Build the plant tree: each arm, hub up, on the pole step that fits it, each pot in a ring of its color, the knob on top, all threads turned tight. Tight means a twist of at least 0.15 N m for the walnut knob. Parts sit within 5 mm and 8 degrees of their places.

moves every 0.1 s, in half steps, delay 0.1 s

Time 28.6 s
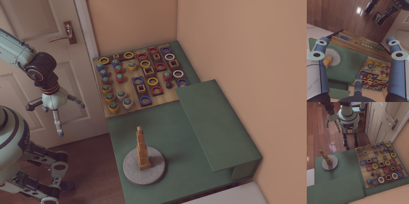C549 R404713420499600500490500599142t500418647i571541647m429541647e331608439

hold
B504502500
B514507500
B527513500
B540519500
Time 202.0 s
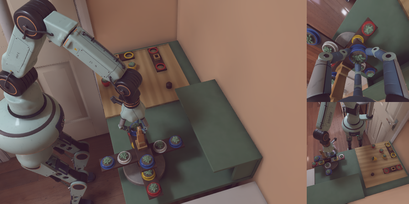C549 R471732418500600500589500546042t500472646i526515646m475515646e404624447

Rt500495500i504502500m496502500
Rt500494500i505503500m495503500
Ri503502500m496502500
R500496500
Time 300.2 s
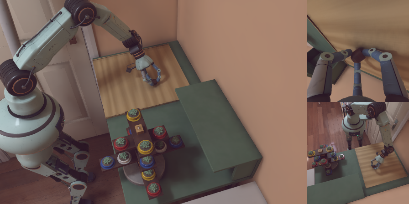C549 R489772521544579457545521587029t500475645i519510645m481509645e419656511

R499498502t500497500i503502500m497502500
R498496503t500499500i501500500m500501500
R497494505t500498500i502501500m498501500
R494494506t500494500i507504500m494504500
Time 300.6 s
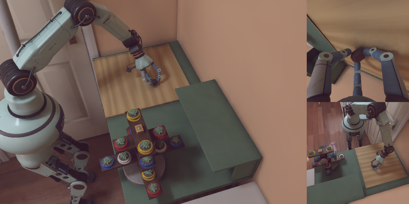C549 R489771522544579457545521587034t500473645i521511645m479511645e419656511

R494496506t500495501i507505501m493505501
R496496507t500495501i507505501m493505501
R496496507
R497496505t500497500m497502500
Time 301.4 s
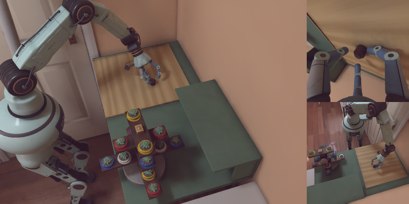C549 R487770524544579457545521587054t500465646i530517646m470517646e418655512

R500500500
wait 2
R500484500
R500470500t500505500i496498500m504498500
R500468500502500501500
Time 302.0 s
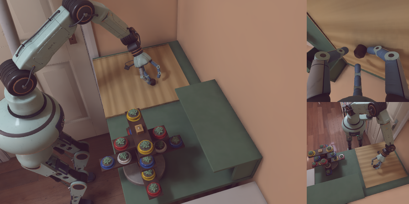C549 R487769524544579457545522587054t500465646i530517646m470517646e417654512

R500474500505500503500
R503484499511502512500t500505498i493496498m507496498
R504492498519502519500t500501500i500501500m500501500
R504496498524502522500t500505499i494497498m507497498
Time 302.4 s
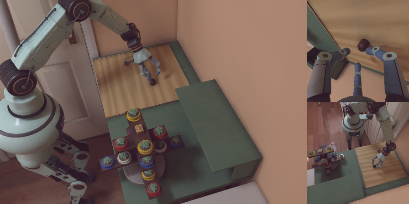C549 R487763524540583461545520587043t500471646i526514646m474514646e416649509

R505496496526502523500t500498501i502501501m498501501
R505498496526502523500
R507498497526502523500
R506500494524502525500
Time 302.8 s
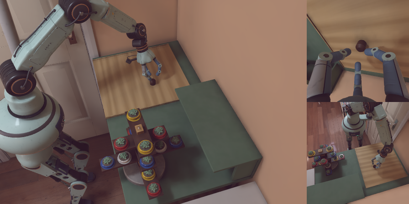C549 R487763524524594476544511589041t500471646i524514646m476514646e418647502

R506502494524502525500
R506502494526502523500
R505500496524500522500
R501500498515500514500
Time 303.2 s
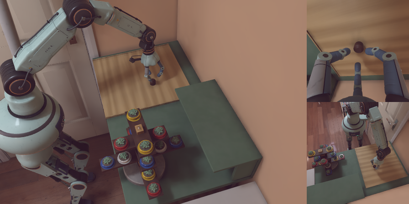C549 R488763523507600494544503590043t500470646i526515646m474515646e423648495

hold
hold
hold
hold
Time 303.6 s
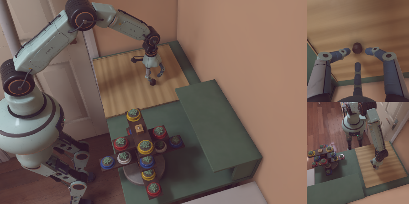C549 R488763523500600500544500590043t500470646i526515646m474515646e424649493

R498512499
R496524500
R496536500
R497542501t500505500i496498500m505498500
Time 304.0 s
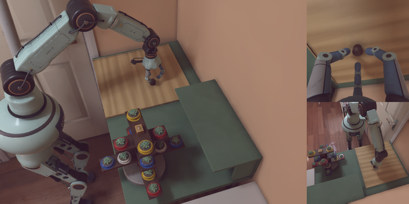C549 R487767523500600500544500590043t500470646i526515646m474515646e425650494

R497536501t500503499i497499499m503499499
R500524500t500512496i485491494m516491494
R500514500t500504500i497498500m503498500
Ri499500502m501499502
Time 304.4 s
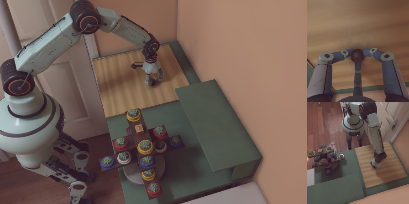C549 R487774523500600500544500590028t500477645i519511644m482511644e427654495

Rt500506498i491495497m509495497
Rt500519490i476486485m524486484
R500498500t500527483i467481474m533481473
R501484498t500526485i468482476m531482476
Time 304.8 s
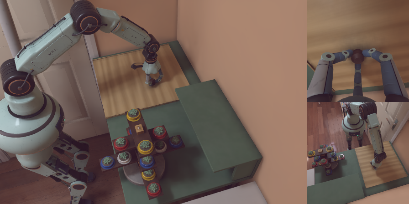C549 R487774523500600500544500590025t500479645i518510645m483510644e427655495

R500468496
R499454478m530482478
R500442460
R500432443502496501500
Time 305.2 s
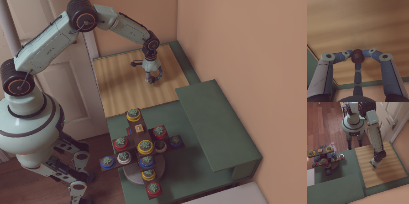C549 R487766520500600500544500590025t500479644i518511645m483510644e425650493

R499426431500490500500
R499426426499480502500
R499428426499470502500
R498430421500466500500
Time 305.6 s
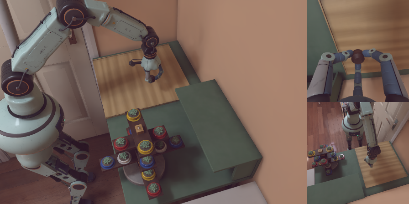C549 R487751505500600501534499594025t500479644i518511645m483510644e420639484

R497432418498466499500
R496434420497466501500
R497434418499466502500
R497438418499466502500
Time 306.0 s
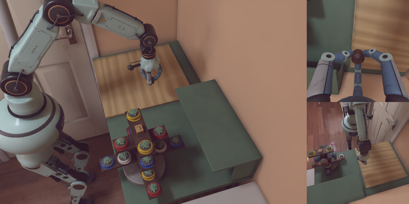C549 R486736487500600501508499600025t500479644i518511645m483510644e413630474

R497440415497466501500t500525485i470481477
R495442414498466499500
R493444413500466500500
R493444410499466502500
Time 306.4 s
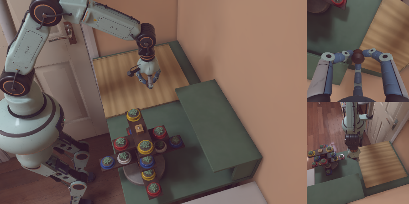C549 R485723469500600501482499598025t500479644i518511645m483510644e407625467

R493446410497466501500
R490452411498466499500
R489452408498466499500
R491454406498466499500
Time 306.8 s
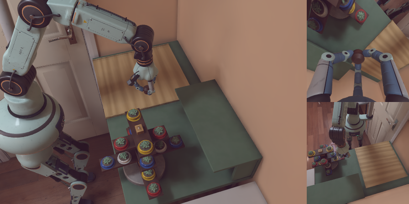C549 R484711449500600501458499591025t500479644i518511645m483510644e402621460

R490454404499464502500
R487458404499466502500
R487462404498466499500
R487464404498466499500m529482479
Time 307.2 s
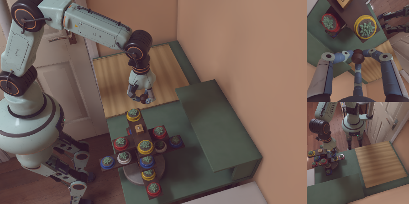C549 R481701428500600501436499577025t500479644i518511645m483510644e400620453

R485464403497468501500
R486470406497478501500
R488476414500490500500
R491486435500496500500
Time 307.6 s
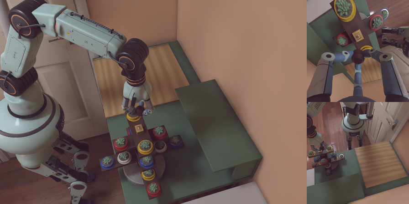C549 R478694408500600501422500563025t500479644i518511645m483510644e400622446

R493496458
R497502482
R499500494
hold
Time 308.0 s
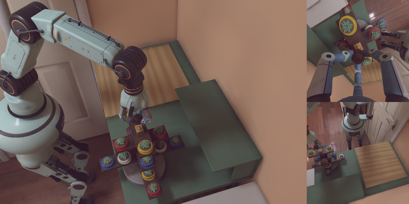C549 R477693400500600501421500562025t500479644i518511645m483510644e402624442

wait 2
R499514502
R499528502
R499538502
R499538502
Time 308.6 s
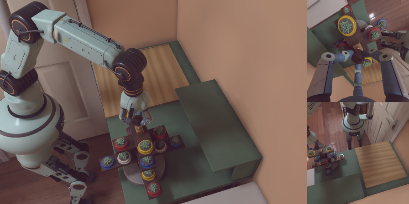C549 R477696400500600501421500562025t500479644i518511645m483510644e402624442

R500528500
R500516500
R500510500
R500508500t500526484m528482480
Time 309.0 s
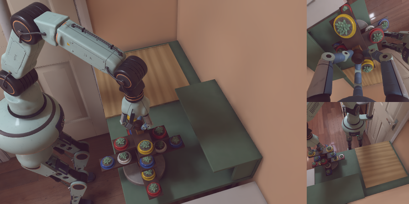C549 R477702400500600501421500562025t500479644i518511645m483510644e402624442

R500506500
hold
hold
hold
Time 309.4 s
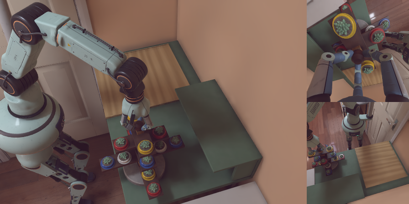C549 R477703401500600501421500562025t500480644i517511644m483510644e403624442

hold
R500500500500516500500
R500500500500536500500
R500500500500568500500
R500500500500594500500
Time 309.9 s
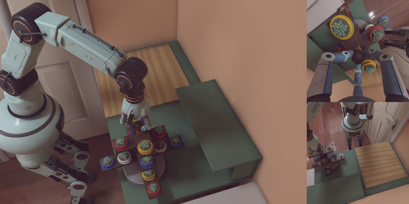C549 R477703401500600500430500571025t500480644i517511644m483510644e403624442

R500500500500604500500
R500500500500606500500
R500500500502608501500
R500500500502608501500
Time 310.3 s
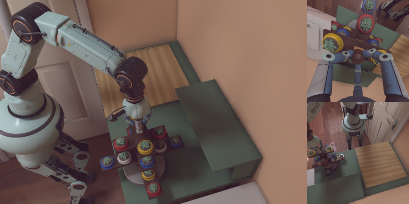C549 R477704401500600500508500600025t500480644i517511644m483510644e403624442

R500500500500608500500
R499500502500608500500
R499500502501608498500
R499500502503606499500i471480478m529482479
